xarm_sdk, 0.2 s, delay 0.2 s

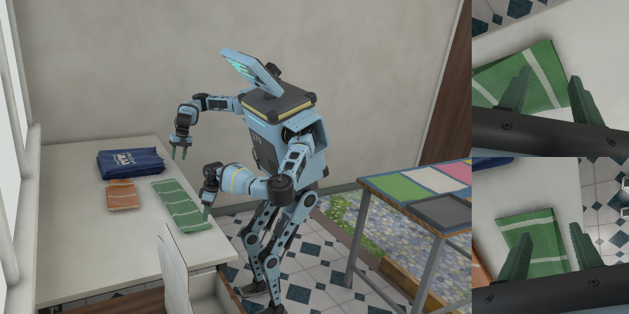R 446 -278 933, 15 0 -99, -99 0 -15, 46. L 468 207 873, 13 0 -99, 55 83 7, 46. Base. Camera 986 1505 1769, -40 -82 -40, -91 42 6
right.set_servo_cartesian([446.3, -278.1, 933.1, -171.1, 0.1, -90.0])
right.set_gripper_position(358)
left.set_servo_cartesian([468.2, 206.9, 872.7, 175.9, 6.1, 146.1])
left.set_gripper_position(356)
base.move(0.0, 0.0, 0.0)

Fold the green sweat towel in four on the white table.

right.set_servo_cartesian([449.7, -285.7, 941.7, -174.8, 0.1, -90.4])
right.set_gripper_position(381)
left.set_servo_cartesian([483.7, 207.3, 866.4, 181.2, 4.5, 161.5])
left.set_gripper_position(380)
base.move(0.0, -0.1, 0.0)
